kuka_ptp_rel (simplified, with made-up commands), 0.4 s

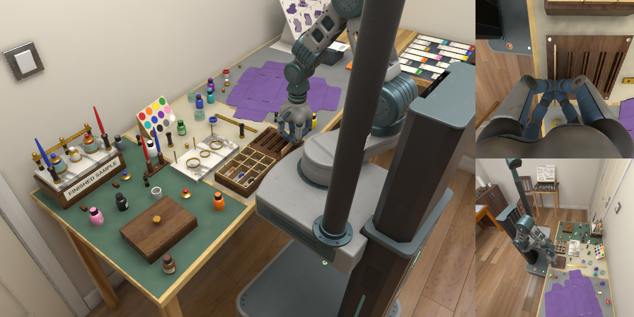R joints 108 -106 22 135 0 23 38, 284 -168 801, -1 0 -100, 77 -64 0, 2, tips 0 -11 156, 11 0 156, 0 11 156, -11 0 156. Torso joints 570. Base. Camera -266 662 1595, 53 -53 -67, -73 -68 -3

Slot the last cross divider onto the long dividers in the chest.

PTP_REL {A1 -1.15, A2 -0.49, A3 -11.11, A4 0.30, A5 0.20, A6 10.56, A7 -0.25}
GRIP(0.0)
SET_thumb({thumb_x 0.0, thumb_y 1.0, thumb_z 0.1})
